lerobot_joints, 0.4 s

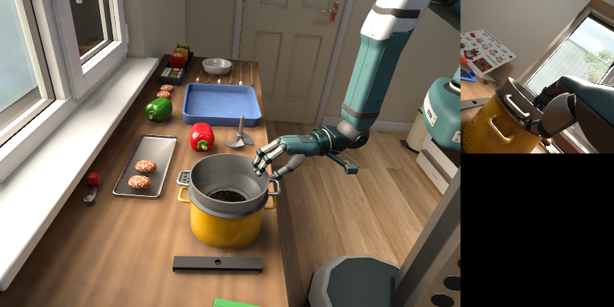R joints -41 55 125 -79 1, 474 376 140, 50 44 -75, 57 48 67, 24, tips 15 27 124, 21 66 126, 4 66 126. Torso joints 767. Base. Camera 342 959 583, 30 -78 -56, -91 -40 7
{"j1.pos": -40.6, "j2.pos": 55.0, "j3.pos": 124.9, "j4.pos": -78.8, "j5.pos": 0.8, "grip.pos": 25, "thumb_x.pos": 15.4, "thumb_y.pos": 26.8, "thumb_z.pos": 124.1, "index_x.pos": 20.9, "index_y.pos": 66.2, "index_z.pos": 125.6, "middle_x.pos": 4.3, "middle_y.pos": 66.0, "middle_z.pos": 125.6, "t1.pos": 766.9, "forward.pos": 0.0, "left.pos": 0.0, "turn_left.pos": 0.0}

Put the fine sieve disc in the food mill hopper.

{"j1.pos": -39.5, "j2.pos": 50.1, "j3.pos": 128.2, "j4.pos": -76.3, "j5.pos": 1.9, "grip.pos": 29, "thumb_x.pos": 15.4, "thumb_y.pos": 24.8, "thumb_z.pos": 124.1, "index_x.pos": 20.9, "index_y.pos": 68.2, "index_z.pos": 125.6, "middle_x.pos": 4.3, "middle_y.pos": 68.0, "middle_z.pos": 125.6, "t1.pos": 766.9, "forward.pos": 0.0, "left.pos": 0.0, "turn_left.pos": 0.0}
